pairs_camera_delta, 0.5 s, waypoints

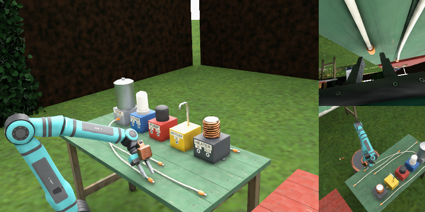R -59 354 1526, 49 80 -34, 80 -25 55, 36. Camera 882, -7 -94 -33

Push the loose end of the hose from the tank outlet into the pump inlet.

position x=+8 y=+24 z=-2 rotation rx=+0.1 ry=+0.0 rz=-0.2 grip=-1
